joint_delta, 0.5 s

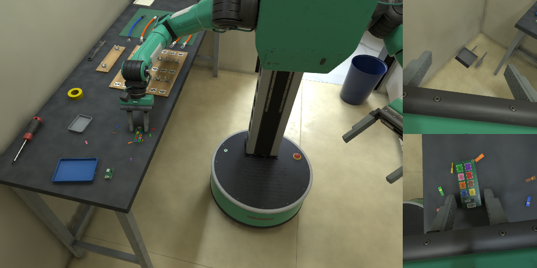R joints -48 37 47 129 -120 75 -8, 304 -545 867, 42 2 -91, 6 -100 0, 43. L joints 58 29 -33 114 -110 77 -5, 610 59 1192, 44 -72 -53, -88 -45 -12, 110. Torso joints 661. Camera 1005 -245 1679, -65 -7 -76, -10 99 0

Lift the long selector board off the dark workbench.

R500500498497502498494500
